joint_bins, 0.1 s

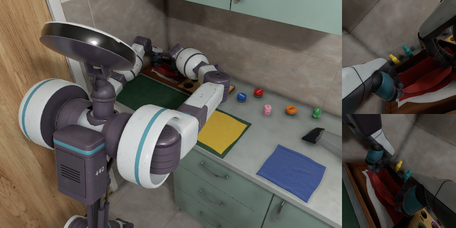R joints 99 7 -90 58 -127 52 -131, 939 153 55, 6 5 -100, 96 25 7, 0, tips 20 49 153, 30 67 155, 5 66 154. L joints 69 17 -13 64 19 -70 -4, 977 317 54, 8 10 -99, -99 11 -7, 0, tips 22 -48 153, 30 -68 155, 6 -66 154. Torso joints 504. Base. Camera -394 -490 1004, 66 35 -66, 43 -90 -5

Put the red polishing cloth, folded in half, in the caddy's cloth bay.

128 128 128 129 128 128 129 4 128 127 128 128 129 128 128 128 128 127 128 128 129 128 128 128 4 128 130 128 128 127 128 128 126 128 128 128 128 128
